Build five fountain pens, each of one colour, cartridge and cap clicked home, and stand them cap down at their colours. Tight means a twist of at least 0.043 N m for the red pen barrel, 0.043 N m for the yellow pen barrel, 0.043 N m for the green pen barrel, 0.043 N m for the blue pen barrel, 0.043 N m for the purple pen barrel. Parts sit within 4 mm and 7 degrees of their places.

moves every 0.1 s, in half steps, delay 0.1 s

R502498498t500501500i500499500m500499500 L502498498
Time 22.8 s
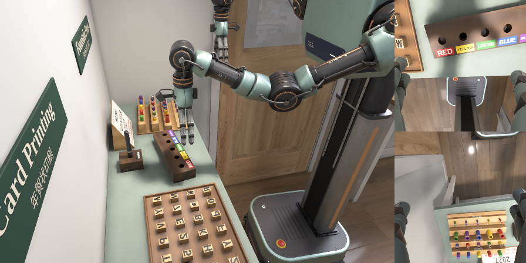C534 R523590538500600500516500401126t500425646i512574647m488574647e571476569 L488613426500600500483500599126t500575645i512426647m488426647e563581427

Rt500509500i500491500m500491500 L507502481499500504500
Rt500512500i500488500m500488500 L513508455499500508500
Rt500511499i500489499m500489499 L519516426498500514500
Rt500508499i500490499m500490499 L522520406497500518500
Rt500506500i500489500m500489500 L533524398497500520500
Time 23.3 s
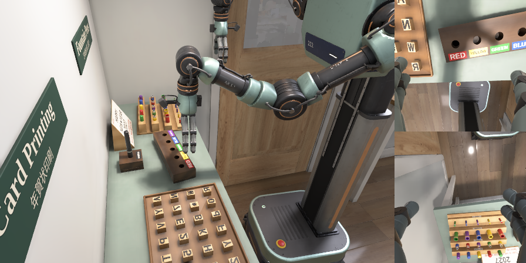C534 R522590538500600500516500401105t500438646i512560647m488560647e571476569 L490616416493600499483500599126t500575645i512426647m488426647e566587423

Rt500506500i500488500m500488500 L545526402497500520500
R504498501t500506500i500488500m500488500 L563526416497500520500
Rt500507500i500488500m500488500 L580526435497500518500
Rt500508500i500488500m500488500 L597524458498500516500
Rt500509500i500488500m500488500 L606520479498500512500
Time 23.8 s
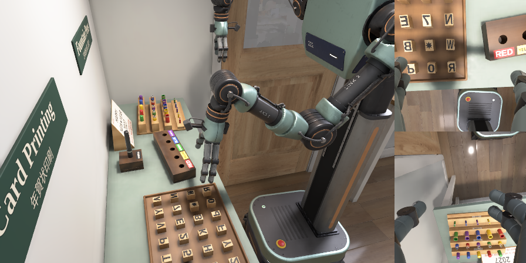C534 R523590538500600500516500401077t500448646i512542647m488542647e571476569 L505623394476597496483500599126t500575645i512426647m488426647e584603409

Rt500509500i500488500m500488500 L612518492499500510500
Rt500509500i500488500m500488500 L609518498497500510500
Rt500509500i500488500m500488500 L611518498497500508500
Rt500512500i500488500m500488500 L609518498499500508500
Rt500512500i500495500m500495500 L599516499499500508500
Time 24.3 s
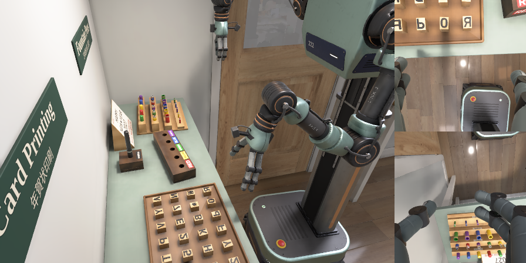C534 R523590538500600500516500401045t500462646i512524647m488524647e571476569 L533628393467594494484500599126t500575645i512426647m488426647e616615403

Rt500512500i500495500m500495500 L581512500501500506500
Rt500512500 L548506501
Rt500504499i500495499m500495499 L520504499500500500500
Rt500516494i500486495m500486495
Rt500503499i500498499m500498499
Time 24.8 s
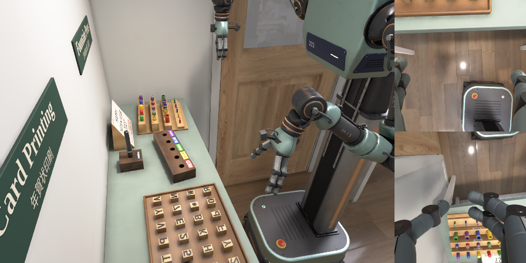C534 R523590538500600500516500401022t500478645i512516646m488516646e571476569 L547630393463593494484500599126t500575645i512426647m488426647e638613395

Rt500512497i500493498m500493498 L502498500
Rt500497503i500506503m500506503
R504496499t500503500i500499500m500499500
R506496499t500495503i500506502m500506502 L504498499
R506496499 L504498499
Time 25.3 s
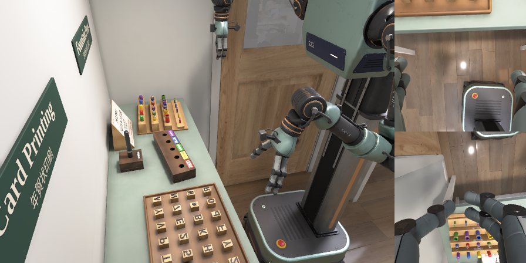C534 R523590538500600500516500401010t500486644i512513645m488513645e571476569 L547630393464593494484500599126t500575645i512426647m488426647e638614395

Rt500496501
hold
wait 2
R502494500 L502492500
R502482500e498484498 L502482500e500486500
R502470500e498470498 L502470500e502470500
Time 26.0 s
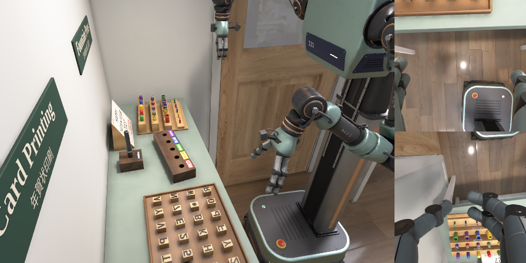C534 R523589538500600500516500401018t500481645i512517647m488517647e572476569 L547630393464593494484500599126t500575645i512426647m488426647e638613394

R502458500e498458498 L502458498e502458500
R504450501e502454498 L502450498e496456497
R504440501e506450499 L502442500e493454495
R504448501e502454498 L502448500e496456499
R502454498e498454498 L502454498e500456500
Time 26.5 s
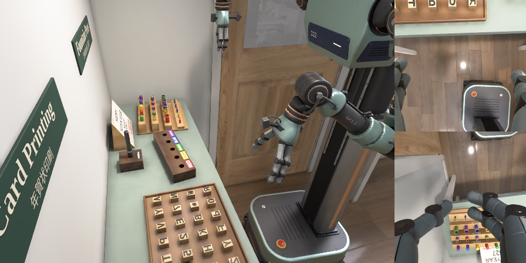C534 R523578538500600500516500401018t500481645i512517647m488517647e573465569 L547619393463593494484500599126t500575645i512426647m488426647e638604393

R502458498e496456497 L502456498e500456500
R502456500e498456498 L502456500e500456500
R502454500e498456500 L502456500e500456502
R502450500e500454498 L502452500e500456500
R502452500e500454498 L502452500e500456500
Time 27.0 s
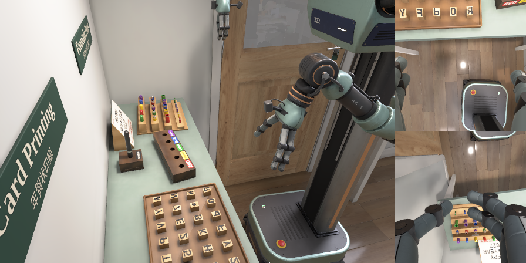C534 R523567538500600500516500401018t500481645i512517647m488517647e573454569 L547607393464593494484500599126t500575645i512426647m488426647e637592393

R502456500e498456498 L502454498e500456500
R502456500e498458500 L502458498e502456502
R504456501e498458500 L502458500e502458502
R504454501e498456498 L502454500e500456502
R504460499e496458497 L502458500e502456502
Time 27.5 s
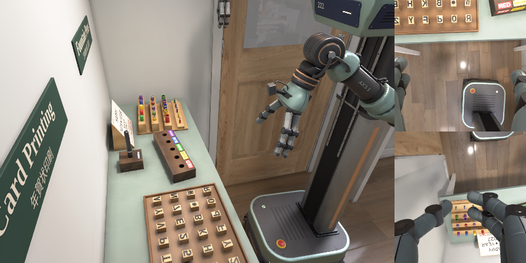C534 R523555538500600500516500401018t500481645i512517647m488517647e573442569 L547595393464593494484500599126t500575645i512426647m488426647e638580394

R502466498e490460497 L502466498e507456505
R502478500e490474497 L504480501e507470505
L502490500
hold
hold
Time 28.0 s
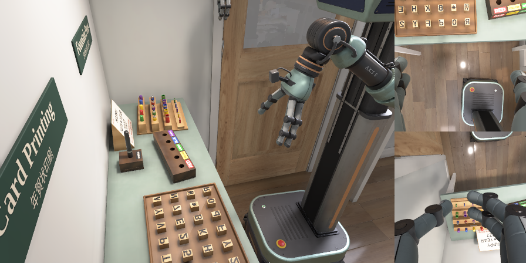C534 R523548538500600500516500401018t500481645i512517647m488517647e571434569 L547589393464593494484500599126t500575645i512426647m488426647e639572394

hold
hold
B501501500
B507504502
B517511505
